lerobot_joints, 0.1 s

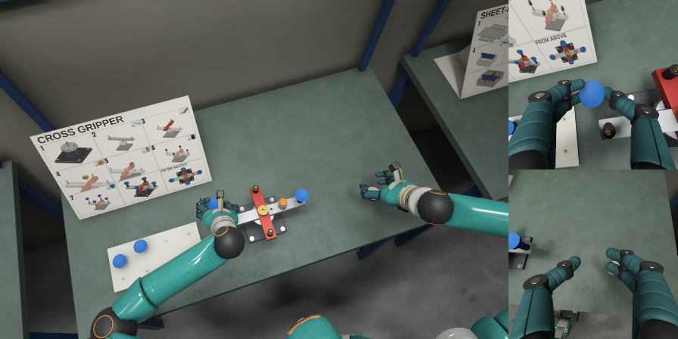R joints 128 98 -123 133 -116 47 -25, 466 -301 171, 62 8 -78, 13 -99 0, 36, tips 0 -27 146, 12 26 146, -12 26 147. L joints 73 49 -58 114 -142 88 -31, 558 126 113, 68 2 -74, -19 -96 -20, 24, tips 0 21 145, 12 -20 146, -12 -21 147. Torso joints 476. Base. Camera 198 133 1108, 39 -13 -91, -30 -95 1
{"right_j1.pos": 128.3, "right_j2.pos": 97.5, "right_j3.pos": -123.4, "right_j4.pos": 133.1, "right_j5.pos": -116.5, "right_j6.pos": 46.7, "right_j7.pos": -25.1, "right_grip.pos": 29, "right_thumb_x.pos": 0.0, "right_thumb_y.pos": -27.3, "right_thumb_z.pos": 145.7, "right_index_x.pos": 11.5, "right_index_y.pos": 26.3, "right_index_z.pos": 146.5, "right_middle_x.pos": -11.5, "right_middle_y.pos": 26.0, "right_middle_z.pos": 146.6, "left_j1.pos": 72.5, "left_j2.pos": 49.1, "left_j3.pos": -57.5, "left_j4.pos": 114.4, "left_j5.pos": -142.4, "left_j6.pos": 88.0, "left_j7.pos": -30.6, "left_grip.pos": 19, "left_thumb_x.pos": 0.0, "left_thumb_y.pos": 20.8, "left_thumb_z.pos": 145.2, "left_index_x.pos": 11.5, "left_index_y.pos": -19.9, "left_index_z.pos": 146.1, "left_middle_x.pos": -11.5, "left_middle_y.pos": -21.0, "left_middle_z.pos": 146.8, "t1.pos": 476.1, "forward.pos": 0.0, "left.pos": 0.0, "turn_left.pos": 0.0}

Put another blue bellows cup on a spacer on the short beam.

{"right_j1.pos": 128.3, "right_j2.pos": 97.6, "right_j3.pos": -123.4, "right_j4.pos": 133.1, "right_j5.pos": -116.4, "right_j6.pos": 46.6, "right_j7.pos": -25.2, "right_grip.pos": 29, "right_thumb_x.pos": 0.0, "right_thumb_y.pos": -27.3, "right_thumb_z.pos": 145.7, "right_index_x.pos": 11.5, "right_index_y.pos": 26.0, "right_index_z.pos": 146.4, "right_middle_x.pos": -11.5, "right_middle_y.pos": 25.9, "right_middle_z.pos": 146.7, "left_j1.pos": 75.1, "left_j2.pos": 45.8, "left_j3.pos": -58.1, "left_j4.pos": 111.5, "left_j5.pos": -140.2, "left_j6.pos": 83.0, "left_j7.pos": -36.9, "left_grip.pos": 18, "left_thumb_x.pos": 0.0, "left_thumb_y.pos": 19.0, "left_thumb_z.pos": 144.6, "left_index_x.pos": 11.5, "left_index_y.pos": -21.0, "left_index_z.pos": 145.5, "left_middle_x.pos": -11.5, "left_middle_y.pos": -17.2, "left_middle_z.pos": 145.9, "t1.pos": 476.1, "forward.pos": 0.1, "left.pos": -0.1, "turn_left.pos": 0.0}
